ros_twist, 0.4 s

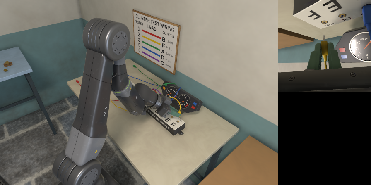R 566 -67 106, 56 -56 -61, 68 73 -5, 11. Base. Camera -34 -382 761, 57 54 -62, 68 -74 -2

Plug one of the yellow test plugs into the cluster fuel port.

twist: {linear: {x: 0.003, y: 0.003, z: -0.026}, angular: {x: 0.04, y: -0.07, z: -0.04}}
gripper: {position: 0.000}
cmd_vel: {linear: {x: 0.000, y: 0.000}, angular: {z: 0.000}}
